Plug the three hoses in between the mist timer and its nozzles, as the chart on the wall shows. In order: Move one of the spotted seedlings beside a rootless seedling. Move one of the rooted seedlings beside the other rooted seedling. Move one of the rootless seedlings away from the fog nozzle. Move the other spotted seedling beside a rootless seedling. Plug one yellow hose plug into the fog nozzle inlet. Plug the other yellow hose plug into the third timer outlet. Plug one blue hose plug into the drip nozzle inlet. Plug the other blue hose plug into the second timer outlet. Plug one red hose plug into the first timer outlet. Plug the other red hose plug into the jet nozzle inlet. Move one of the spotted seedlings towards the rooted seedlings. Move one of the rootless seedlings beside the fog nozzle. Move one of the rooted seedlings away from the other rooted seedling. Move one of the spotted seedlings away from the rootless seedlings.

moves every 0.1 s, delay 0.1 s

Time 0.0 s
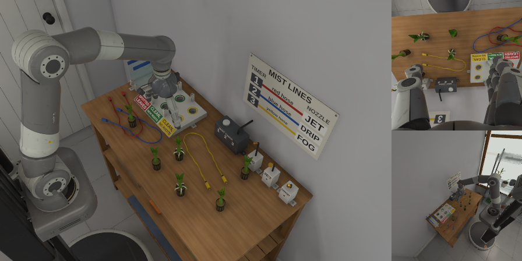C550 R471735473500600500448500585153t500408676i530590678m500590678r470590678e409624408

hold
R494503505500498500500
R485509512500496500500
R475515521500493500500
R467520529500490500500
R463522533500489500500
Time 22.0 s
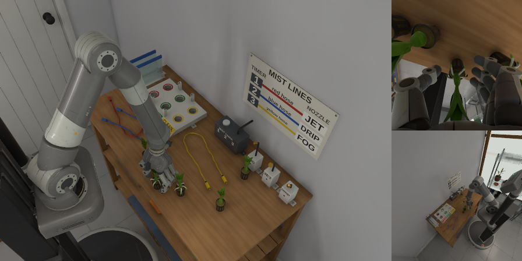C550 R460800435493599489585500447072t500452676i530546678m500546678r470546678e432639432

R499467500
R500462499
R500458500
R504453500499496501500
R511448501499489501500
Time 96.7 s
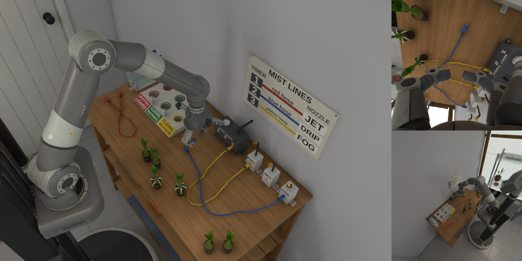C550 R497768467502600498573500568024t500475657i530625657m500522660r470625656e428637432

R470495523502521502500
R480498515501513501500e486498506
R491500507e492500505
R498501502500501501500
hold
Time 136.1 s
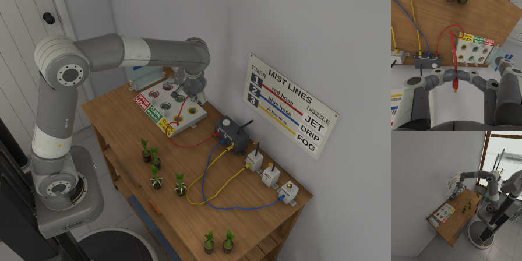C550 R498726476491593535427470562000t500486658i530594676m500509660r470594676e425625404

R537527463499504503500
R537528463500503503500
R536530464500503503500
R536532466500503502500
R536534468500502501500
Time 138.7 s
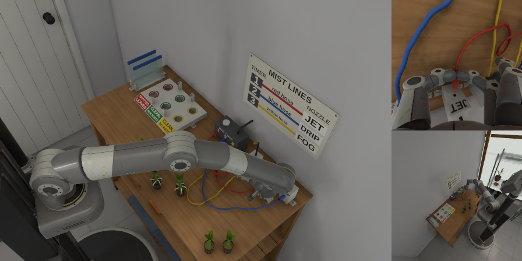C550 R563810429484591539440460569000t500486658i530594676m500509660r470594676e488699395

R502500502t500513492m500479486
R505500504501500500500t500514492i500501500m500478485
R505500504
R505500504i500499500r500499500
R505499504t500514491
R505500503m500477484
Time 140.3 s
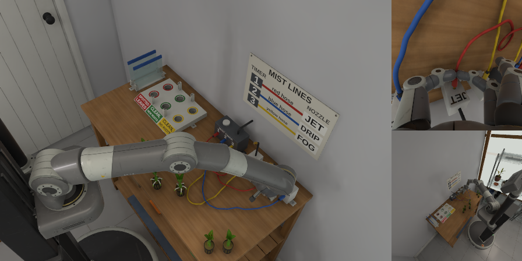C550 R567807431490588546436459565000t500486659i530594676m500509661r470594676e488697392

R510492509502500498500
R511492512
R512491513
hold
R512491513
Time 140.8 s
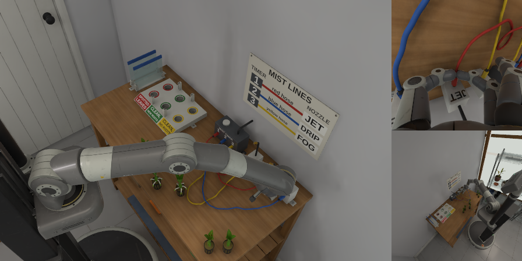C550 R567807432490588546437459565000t500486659i530594676m500509661r470594676e488698393

hold
hold
R506492507
R502494501
R500495498501499498500
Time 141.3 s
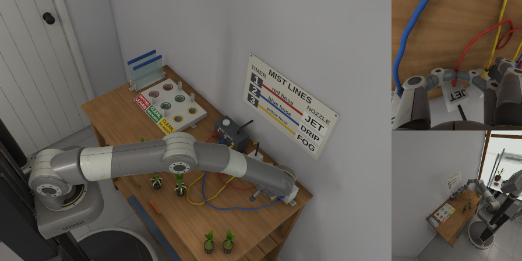C550 R567807432491588547436459565000t500486659i530594676m500509661r470594676e488696392

R499496498
R499497499
hold
R500498498
hold
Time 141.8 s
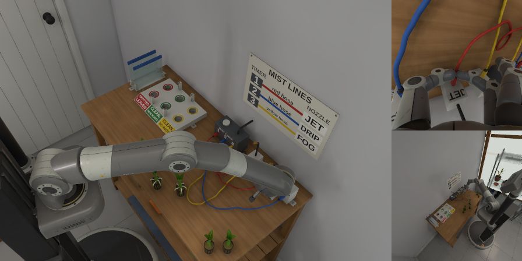C550 R567806431492588547435459564000t500486659i530594676m500508661r470594676e488695391

hold
hold
R504497505
R509496510
R511494511
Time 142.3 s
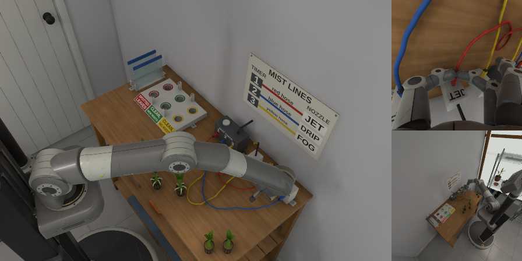C550 R567806431491588547436459565000t500486659i530594676m500509661r470594676e488695392

R511492512
R507494511
R506495512
R506496513
R506498512
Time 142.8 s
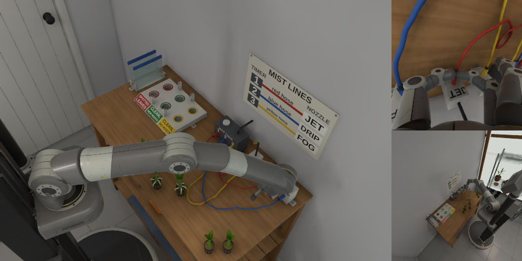C550 R568806432491588546436459566000t500486659i530594676m500508661r470594676e488697393

R507498512
R508498511
R509498510
R509497509
R509495508
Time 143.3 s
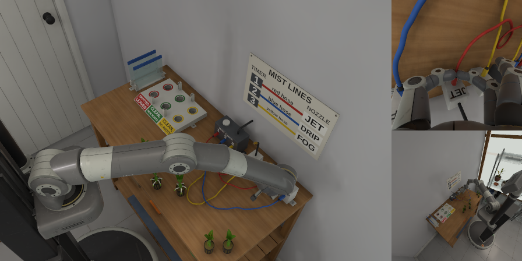C550 R568806432491588547436459565000t500486659i530594676m500509661r470594676e488698392

R509494509
R508493510
R508493511
R507494511
R507496510
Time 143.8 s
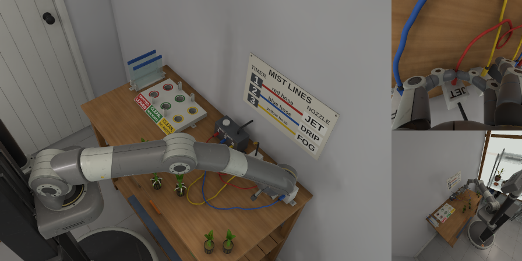C550 R568806432491588547436459565000t500486659i530594676m500509661r470594676e488698392

hold
hold
R504497505
R501498501
R499499499
R498499498
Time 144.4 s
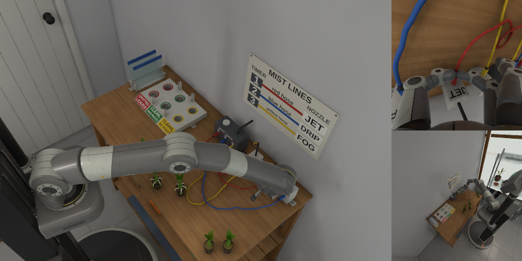C550 R568806432492588547436459565000t500486659i530594676m500508661r470594676e488696392

hold
R498499499
R498499498
hold
hold
R499499500
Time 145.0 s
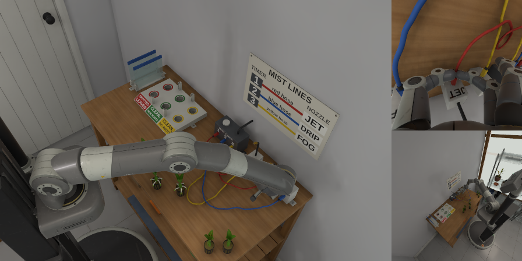C550 R568806432492588547435459564000t500486659i530594676m500508661r470594676e488696391

hold
R499499499
hold
R500499500
hold
hold
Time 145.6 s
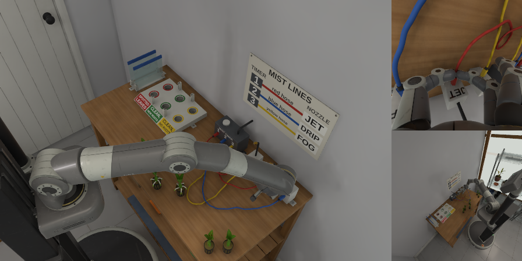C550 R568806432492588547436459565000t500486659i530594676m500508661r470594676e488696392

hold
R500500500500500500500
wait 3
Rt500516489m500477484
Rt500511492i500507497m500484489r500507497
Rt500500497i500515492m500499495r500519490
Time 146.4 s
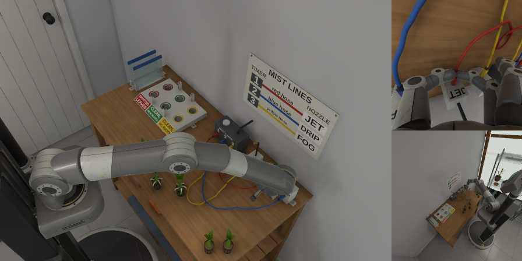C550 R568806432491588547436459565000t500486659i530596675m500508661r470596675e488697392

Rt500492498i500522487m500511499r500524486
Rt500490499i500518489m500514500r500519487
Rt500490500i500513491m500514502r500513490
Ri500509493m500506501
Rt500498500i500507495m500501500
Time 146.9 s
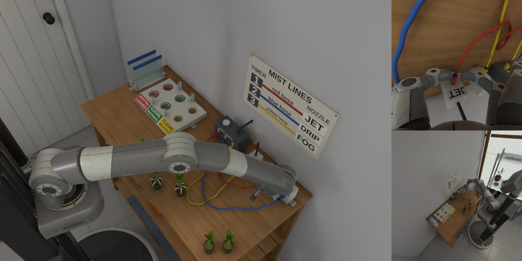C550 R568806432492588547436459565024t500476658i530620660m500523660r470624658e488696392

Rr500501499
Rt500501500
hold
hold
R499498500r500502498
R498487498
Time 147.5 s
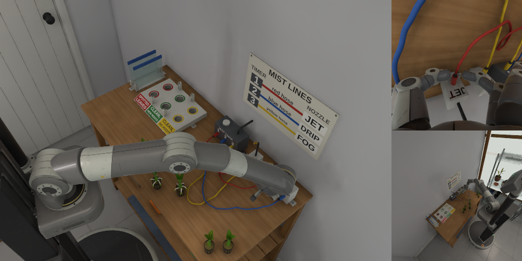C550 R568806432492588547436459565023t500476657i530624658m500522660r470623659e488696392

R496474495
R493459493497499499500r500503497
R491449492494498499500
R490443493490498499500
R489444494487497499500
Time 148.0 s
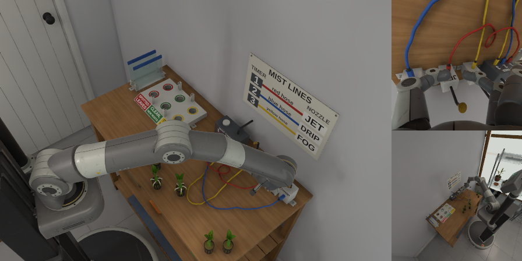C550 R565786429493591542434464566023t500476658i530624658m500522660r470623659e481675393

R490453496487497498500
R491464497489498498500e481472520
R495480498493499499500
hold
hold
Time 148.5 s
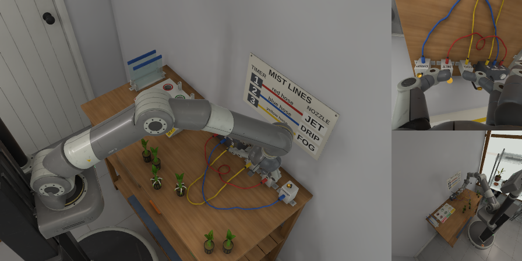C550 R560767426496597525431479569023t500476658i530624658m500522660r470623659e473662400

hold
hold
Rt500494507i500497502m500506506r500499500
Rt500476518i500489509m500526517r500489508
Rt500450521i500477515m500551520r500483512
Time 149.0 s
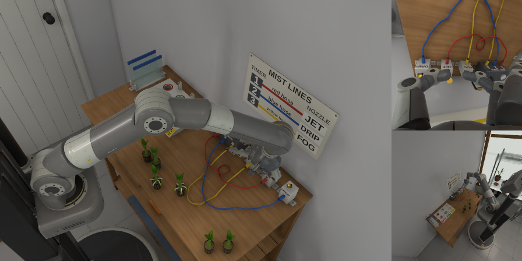C550 R561767426495597525431479569030t500473662i530620661m500526664r470620661e473662400

Rt500443512i500480512m500558510r500479512
Rt500457502i500481509r500487507
Rt500477497m500519497r500495502
Rt500488496m500507498r500502498
Rt500494498i500500499r500505497
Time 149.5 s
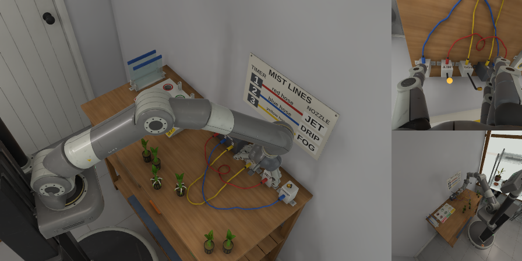C550 R561767426495597525431479569153t500412678i530590679m500588679r470590680e473662400

R499499499t500500499i500497500m500497500r500498498
R492499491499501500500t500510500i500488500m500488500r500490498
R484499480498503499500t500511500m500488500r500489498
R475499469498505498500t500510499i500490499m500489499
R468498461498505497500t500507499i500490499m500489499r500493498
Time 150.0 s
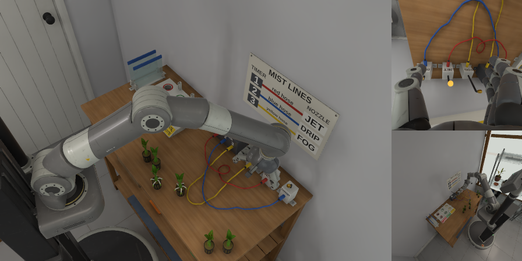C550 R556767420497597523433481572136t500418677i530579679m500577678r470578679e468654397

R464498455497506497500t500507499i500489500m500489500r500491499
R462498452496507498500t500506499i500488500m500488500r500490499
R460499451495507498500t500507500i500488500m500487500r500488500
R460499450495507498500t500508500i500488500m500488500r500488500e471475491
R460499451496506498500t500509500i500488500m500488500r500487500e473479491
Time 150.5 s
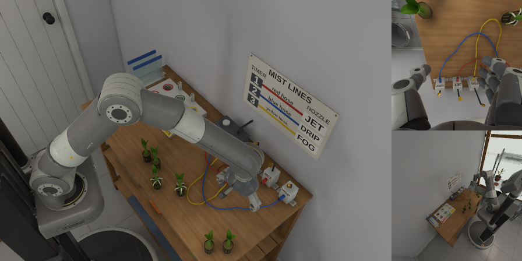C550 R536767394506598517441490580108t500428676i530561678m500559678r470564678e451637389

R461499452496506498500t500509500i500488500m500489500r500488500
R464499455496506499500t500510500i500495500m500495500r500488500
R468499460496506499500t500510500i500495500m500496500r500495500
R475500468496505499500t500511500r500496500
R482500477497503500500t500511500i500497500r500498500
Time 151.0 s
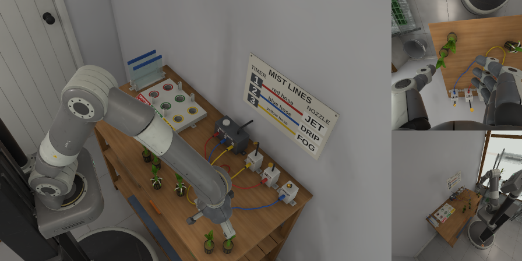C550 R516766369512599509451498587084t500441676i530549678m500548678r470549678e439629383

R490500488t500501500m500498500
Rt500507500i500494500m500495500r500494500
Rt500501500i500499500m500499500r500499500
R501500501500501500500t500510499i500496500m500496500r500496500
R500500500t500502500i500502500m500502500r500502500
